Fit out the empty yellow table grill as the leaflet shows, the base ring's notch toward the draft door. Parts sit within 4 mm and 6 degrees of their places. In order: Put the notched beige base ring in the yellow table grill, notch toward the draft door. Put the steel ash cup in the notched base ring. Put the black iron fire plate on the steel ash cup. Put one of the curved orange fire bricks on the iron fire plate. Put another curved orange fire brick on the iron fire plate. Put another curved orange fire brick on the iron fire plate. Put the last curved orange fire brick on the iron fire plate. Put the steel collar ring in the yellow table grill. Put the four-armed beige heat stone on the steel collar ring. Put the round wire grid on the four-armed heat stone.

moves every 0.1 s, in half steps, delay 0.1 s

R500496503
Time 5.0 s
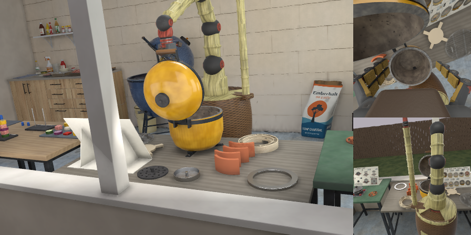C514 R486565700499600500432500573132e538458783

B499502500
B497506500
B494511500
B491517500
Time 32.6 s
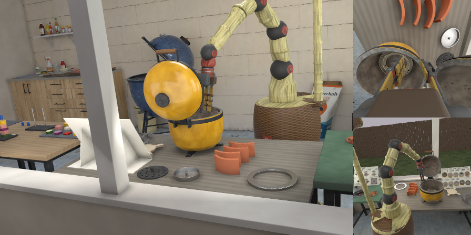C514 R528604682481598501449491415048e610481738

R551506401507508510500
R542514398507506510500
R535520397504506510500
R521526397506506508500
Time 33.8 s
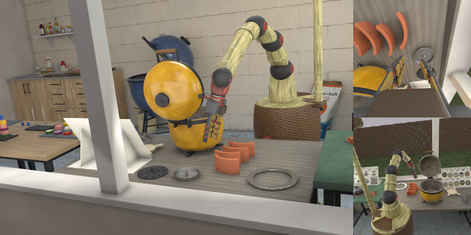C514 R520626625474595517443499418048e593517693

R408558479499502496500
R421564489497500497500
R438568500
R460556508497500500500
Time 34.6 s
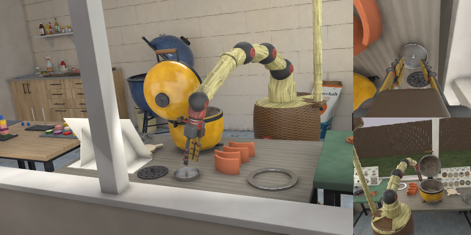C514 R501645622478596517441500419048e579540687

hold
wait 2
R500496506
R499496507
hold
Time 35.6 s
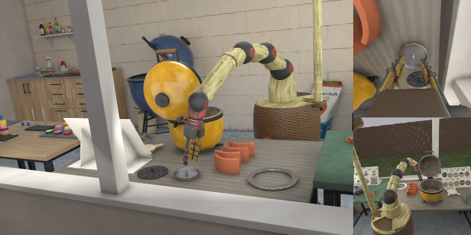C514 R500645622477596516442500419048e579540687

R490532507
R489538508
R490540510
R492540511
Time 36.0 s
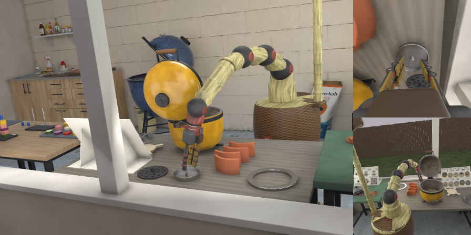C514 R498654623478596517441501419048e576547686

R493532510
R496524510
R497510506
hold
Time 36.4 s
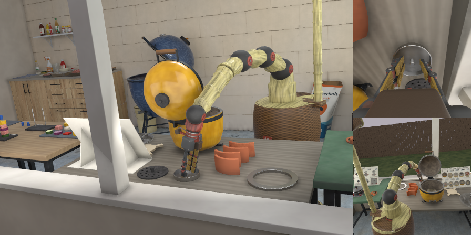C514 R497660624478596517441500419048e575550686

hold
R501496501500500500460
R501496501500500500460
R501496501500500500460
R501496504
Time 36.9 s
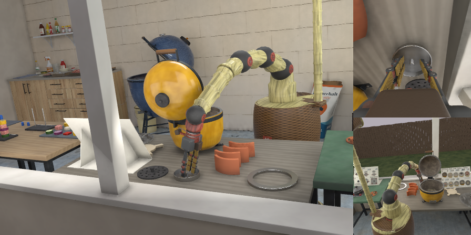C514 R497660624478596517441500419048e575550686

R501496504500500500460
R501496504500500500460
hold
hold
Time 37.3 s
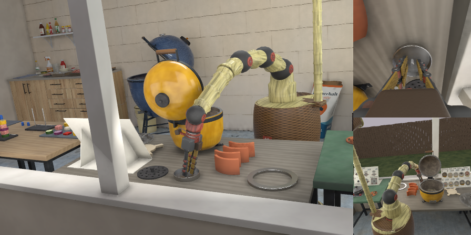C514 R497660624478596517441500419019e575550686

hold
hold
hold
hold
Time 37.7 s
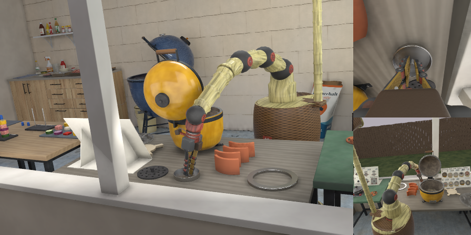C514 R497660624478596517441501419013e575550686

hold
hold
R504482501
R510462499
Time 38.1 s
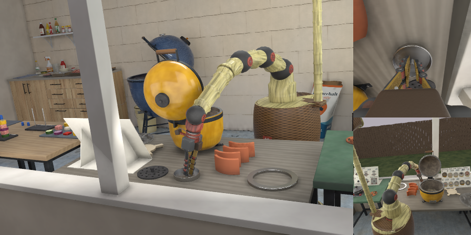C514 R497660624478596517441501419013e575550686

R521434496500500503500
R535418501501502504500
R555410513506504506500
R571414523510508507500
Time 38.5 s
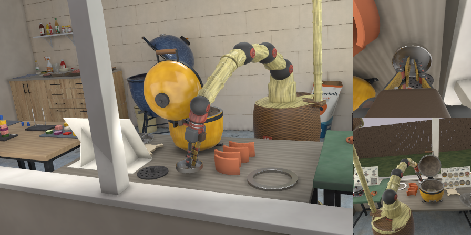C514 R504645624475595518441499420013e582536688

R581420535511510508500
R581426544510510510500
R578430555510510510500
R574430562510510507500
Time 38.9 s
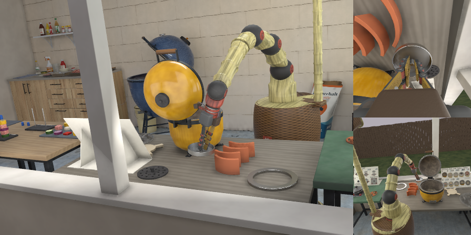C514 R518632631470592524436499423013e591522691

R565430571508510506500
R555430578506510506500
R542432588504510501500
R533434595501508499500
